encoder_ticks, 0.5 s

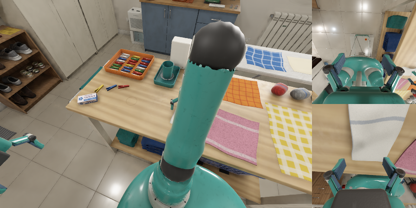R joints 83 -4 128 -2 44 1, 93 -490 65, 0 12 -99, -99 -13 -1, 96. L joints -40 33 74 -15 87 43, 438 -32 268, 0 0 -100, 0 -100 0, 96. Torso joints 532. Camera 86 -70 641, 21 -57 -80, -94 -34 0
2992,1998,3500,2021,2547,2057,96,1588,2423,2887,1876,3034,2539,96,532

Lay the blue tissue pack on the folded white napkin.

2900,2069,3345,1866,2668,1766,96,1589,2423,2888,1876,3034,2538,96,532
